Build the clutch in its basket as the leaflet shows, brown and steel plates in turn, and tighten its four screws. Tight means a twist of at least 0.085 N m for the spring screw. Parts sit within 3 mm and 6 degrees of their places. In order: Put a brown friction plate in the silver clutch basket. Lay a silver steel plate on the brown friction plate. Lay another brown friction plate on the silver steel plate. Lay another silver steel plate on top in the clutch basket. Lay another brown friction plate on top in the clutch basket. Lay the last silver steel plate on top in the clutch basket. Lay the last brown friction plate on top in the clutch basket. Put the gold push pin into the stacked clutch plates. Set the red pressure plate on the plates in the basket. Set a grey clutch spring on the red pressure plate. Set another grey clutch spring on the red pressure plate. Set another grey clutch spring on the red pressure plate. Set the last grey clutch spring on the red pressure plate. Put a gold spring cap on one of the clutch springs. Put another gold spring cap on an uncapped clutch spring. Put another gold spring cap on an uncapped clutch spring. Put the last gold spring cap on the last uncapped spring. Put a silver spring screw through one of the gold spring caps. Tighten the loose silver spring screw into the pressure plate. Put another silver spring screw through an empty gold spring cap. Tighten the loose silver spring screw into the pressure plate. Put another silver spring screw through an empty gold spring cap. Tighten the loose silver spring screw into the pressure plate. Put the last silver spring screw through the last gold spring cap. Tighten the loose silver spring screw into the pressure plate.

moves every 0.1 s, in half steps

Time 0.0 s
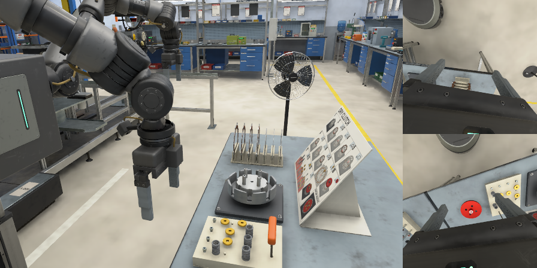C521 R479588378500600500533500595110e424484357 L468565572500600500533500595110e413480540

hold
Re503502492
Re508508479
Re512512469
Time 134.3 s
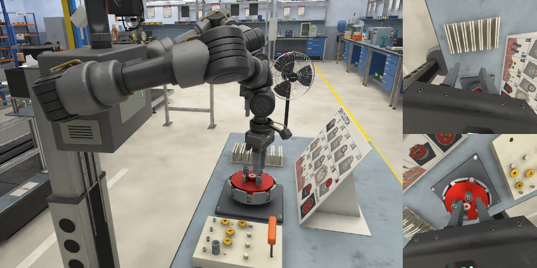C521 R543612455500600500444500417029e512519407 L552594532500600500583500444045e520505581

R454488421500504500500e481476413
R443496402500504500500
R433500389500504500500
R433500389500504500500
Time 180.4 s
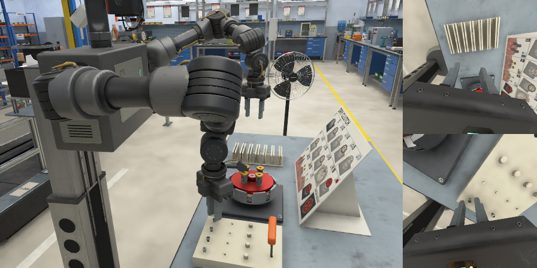C521 R508635427500600500558500418022e506531376 L552594532500600500583500444045e520505581

R500522500
R500510500500500500500
R500504500500502500478
hold
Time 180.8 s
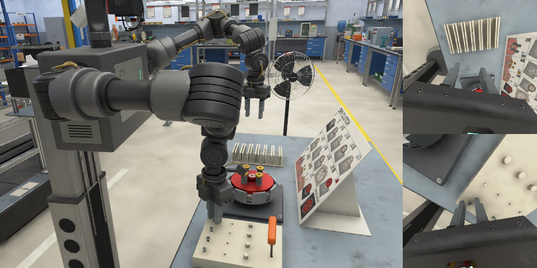C521 R508637427500600500558500419015e506534376 L552594532500600500583500444045e520505581

R500500500500500500500
hold
hold
hold
R498488500
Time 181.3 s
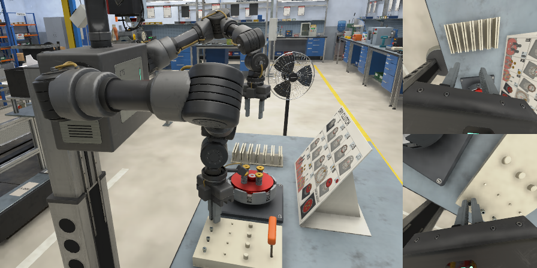C521 R508637427500600500558500419009e506534376 L552594532500600500583500444045e520505581

R500472500500498500500e498468504
R507446508500492500500e497448508
R515426517500480500500
R531410536500458500500
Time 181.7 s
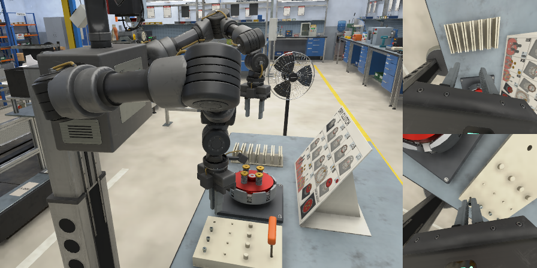C521 R509627428500600500565500424009e505526377 L552594532500600500583500444045e520505581

R546406551500438500500
R565408569500414500500
R581416584500396500500e507428588
R589438594500386500500
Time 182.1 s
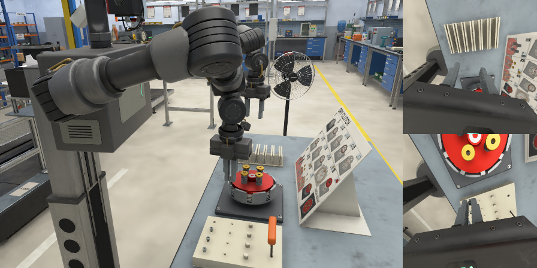C521 R522610441500600500596500471009e506512388 L552594532500600500583500444045e520505581

R592460597500380500500
R590482598500380500500
R587494592500386498500
R578500580502398498500
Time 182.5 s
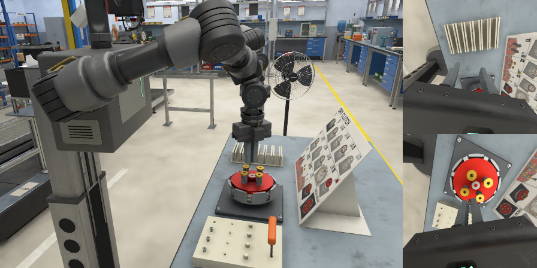C521 R539607459499600500590501544009e509508410 L552594532500600500583500444045e520505581

R563500565502416498500
R543500545502440498500
R528502528500462498500
R513506511500482500500
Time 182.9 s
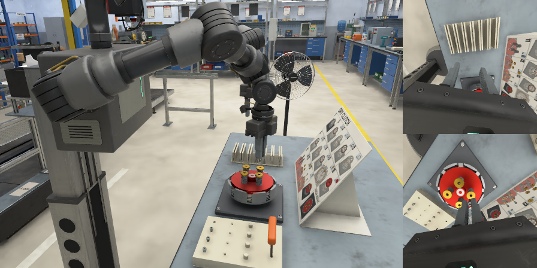C521 R547607467500600500568500574009e509509424 L552594532500600500583500444045e520505581

R504508504
R500510500
R500508500
hold
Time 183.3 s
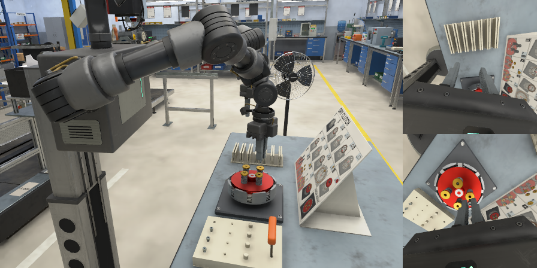C521 R547609468500600500567500574009e509510425 L552594532500600500583500444045e520505581

hold
hold
hold
R500500498
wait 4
R500504500
R500506500
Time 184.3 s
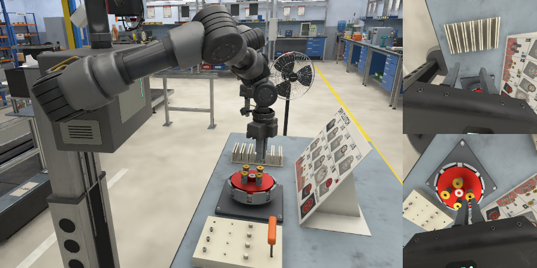C521 R547609468500600500567500574009e509510425 L552594532500600500583500444045e520505581

R500510500
R498512500
R498514500
R498512500
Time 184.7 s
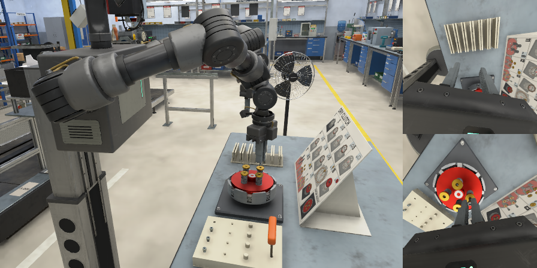C521 R547611468500600500567500574009e510512425 L552594532500600500583500444045e520505581

R500508500
R500506500
R500506500
R500506498
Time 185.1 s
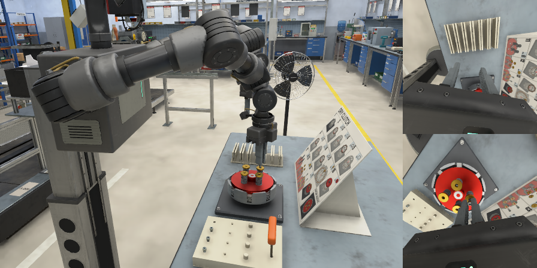C521 R547613468500600500567500574009e510513426 L552594532500600500583500444045e520505581

R500506498
hold
R500506500
R500506500
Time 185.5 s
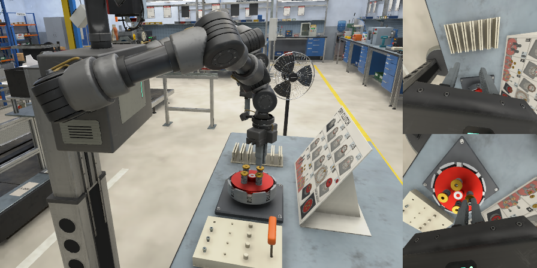C521 R547614468500600500567500574009e510514425 L552594532500600500583500444045e520505581

R500506500
R500504500
R498506500
R498506500
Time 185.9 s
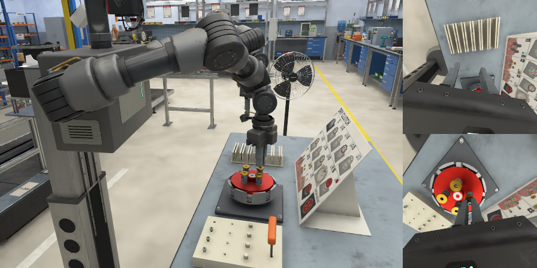C521 R547615468500600500567500574009e511514426 L552594532500600500583500444045e520505581

R498506500
R500504498
hold
R500500500
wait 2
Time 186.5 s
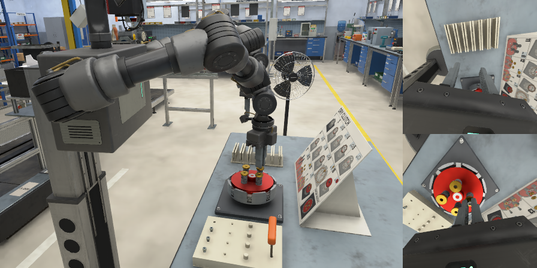C521 R547615468500600500567500574009e511515426 L552594532500600500583500444045e520505581

hold
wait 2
R500500500500550500500
R500500500500600500500
R500500500500634500500
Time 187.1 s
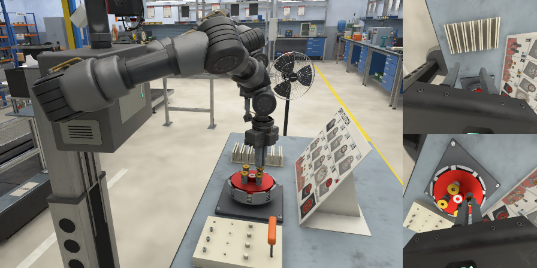C521 R547615468500600500585500552009e512517424 L552594532500600500583500444045e520505581

R500500500500636500500
R500500500500636500500
R500500500500638500500
R500500500500638500500
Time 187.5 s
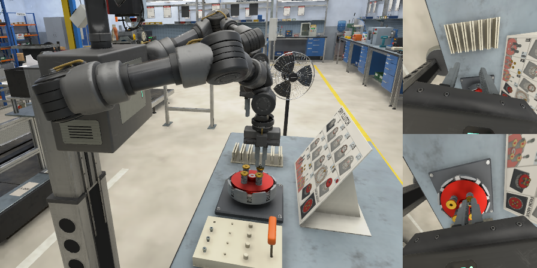C521 R547616468500600500594500467009e513524421 L552594532500600500583500444045e520505581

R500500500500638500500e504518494
R500500500500638500500e500500500
R500500500500638500500e500498502
R500500500500638500500e500500500
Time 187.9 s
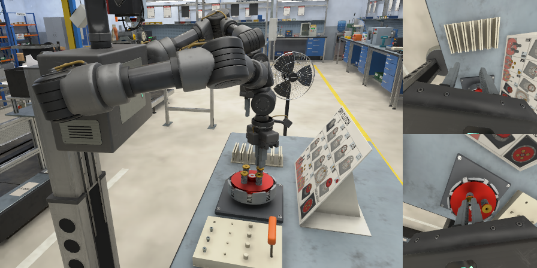C521 R547616468500600500533500406009e514526421 L551594532500600500583500444045e520505581

R500500500500638500500e500500500
R498500500498638500500e500502502
R498500500498636500500e500502502
R498500500500636500500e500500500
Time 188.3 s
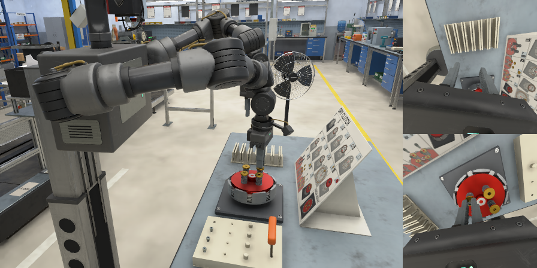C521 R547616468500600500447500415009e514526421 L552594532500600500583500444045e520505581

R498500500500636500500e500500498
R500500500500638502500e500502500
R500500500500640502500e498494502
R500500500500638500500e498494502
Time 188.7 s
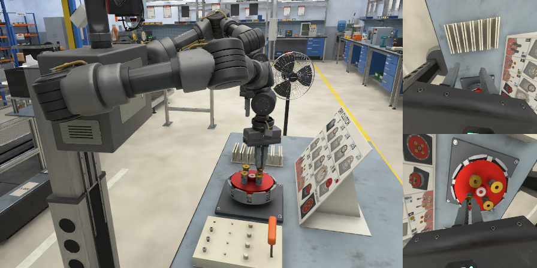C521 R547616468499600500401500488009e514526421 L552594532500600500583500444045e520505581

R500500500498638500500e500502500
R500500500500638500500e502506498
R500500500500638500500e500500498
R500500500500638500500e500500498
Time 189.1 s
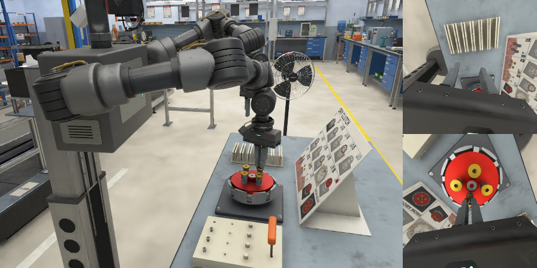C521 R547616468500600500429500570009e514526421 L552594532500600500583500444045e520505581

R500500500500630500515
R500500500500590500509
R500500498500542500500
R500500498
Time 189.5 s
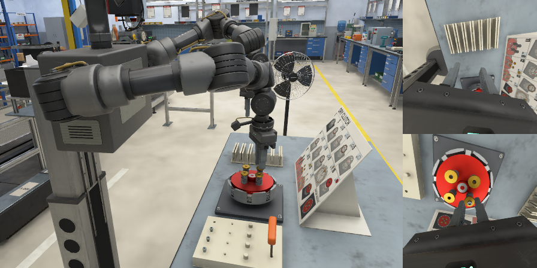C521 R547616468500600500483500598018e514528420 L552594532500600500583500444045e520505581

hold
hold
hold
hold
R500500500500450500500e496480506
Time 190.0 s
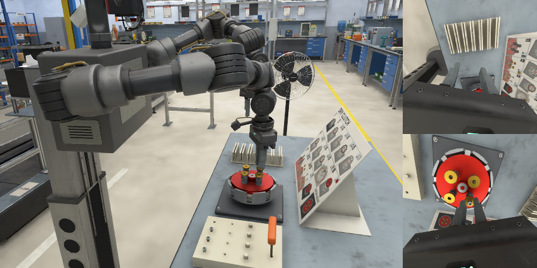C521 R547616468500600500483500599018e514528420 L552594532500600500583500444045e520505581

R500500500500400500500
R498498500500368500500
R498498500500364500500
R500498500500362500500e491464513
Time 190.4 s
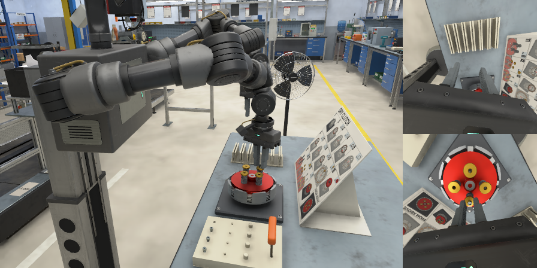C521 R547616468500600500422500563018e513523422 L552594532500600500583500444045e520505581

R500500500500362500500
R500500500500362500500
R500500500502364500500
R498498498502362500500e498490502
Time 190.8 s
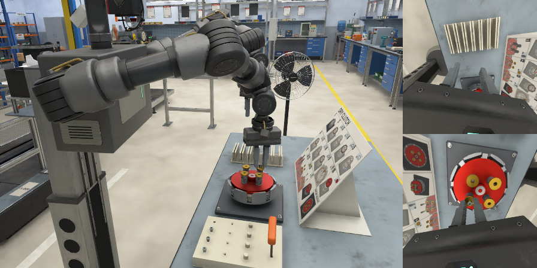C521 R547616468500600500402500479018e511517425 L552594532500600500583500444045e520505581

R498498498500362500500e500498498
R500500500500364500500e500500498
R500502500500364500500e500500502
R500500500500364500500e500500498
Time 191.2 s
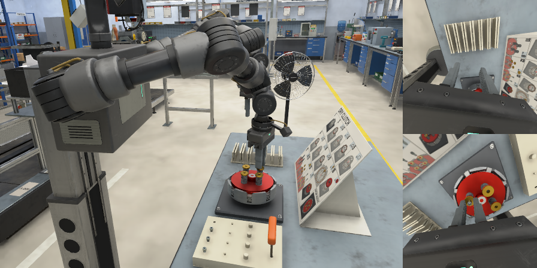C521 R547616468500600500455500411018e511516425 L552594532500600500583500444045e520505581

R500500500500364500500e500502498
R500500500502362500500e500500500
R500498500502364500500e500498500
R500498500502362500500e500498498
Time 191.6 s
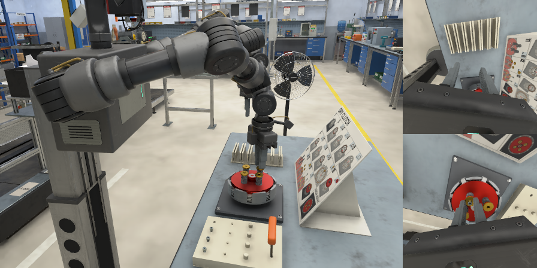C521 R547616468500600500541500409018e511516425 L552594532500600500583500444045e520505581

R500500500500362500500e500500500
R500500500500364500500e500502500
R500500500500364500500e498496500
R500500500500362500500e500502498
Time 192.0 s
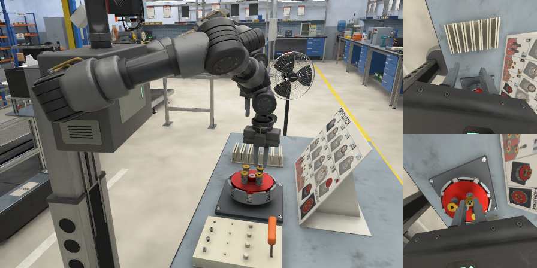C521 R547616468500600500597500475018e511516425 L552594532500600500583500444045e520505581

R500500498500364500500e500500498
R500500500502364500500e502504498
R500500500502370500483e500498500
R498500500500412500500
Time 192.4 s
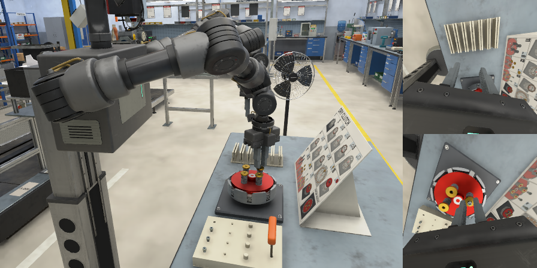C521 R547616468500600500581500558018e511516425 L552594532500600500583500444045e520505581

R498500498500460500500
hold
hold
hold
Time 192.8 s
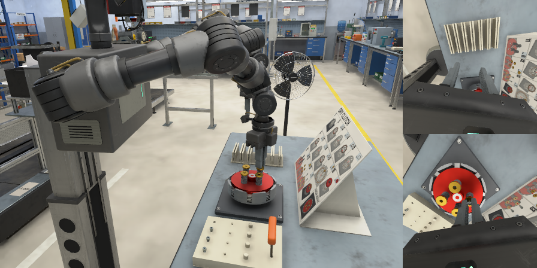C521 R547616468500600500570500571009e511516425 L552594532500600500583500444045e520505581

hold
hold
R498500500500550500500
R498500500500600500500
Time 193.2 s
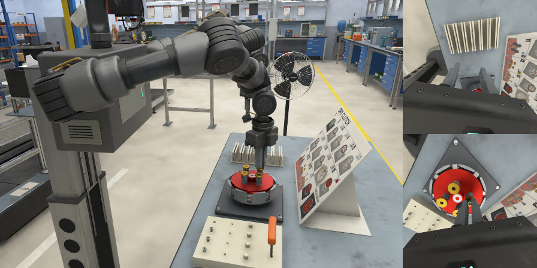C521 R547616468500600500581500558009e511516425 L552594532500600500583500444045e520505581

R498500500500634500500
R498500500500638500500
R500500500500638500500
R500500500500638500500
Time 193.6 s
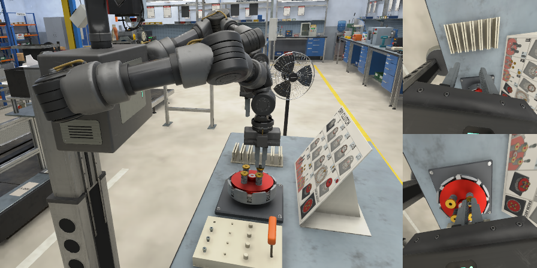C521 R547616468500600500596500474009e513523422 L552594532500600500583500444045e520505581

R500500500500638500500e504520494
R500500500500638500500e502510498
R500500500500638500500e500502500
R500500500500638500500e500500500
